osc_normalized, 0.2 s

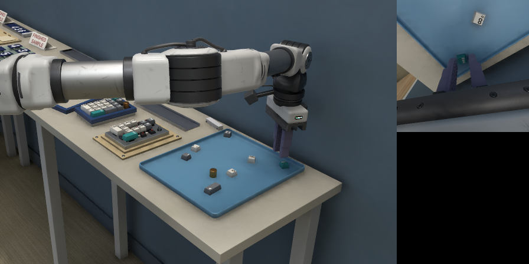R 882 -16 51, -1 0 -100, 17 99 0, 21. Base. Camera 225 -798 593, 43 78 -45, 88 -47 3

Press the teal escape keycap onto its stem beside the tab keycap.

[0.037, -0.039, -0.032, 0.013, 0.000, -0.007, 0.62, 0.000, 0.000, 0.000]
